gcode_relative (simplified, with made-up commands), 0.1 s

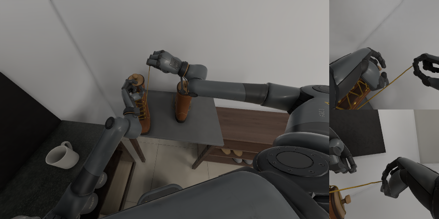R 601 -83 390, 75 63 -21, -27 58 76, 0, tips 17 40 108, 24 51 109, 6 45 66, -13 42 58. L 579 -19 303, 70 -71 5, -66 -68 -32, 3, tips 17 -33 107, 25 -60 109, 6 -44 75, -13 -40 66. Base. Camera 125 -21 630, 62 -17 -76, -27 -96 0

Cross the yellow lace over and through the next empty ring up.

T1 G91 G1 X3.2 Y1.2 Z9.9 A-1.8 B-3.1 C1.9 S0.0
T2 G91 G1 X1.0 Y-3.2 Z7.1 A-2.1 B-0.3 C-2.6 S2.9
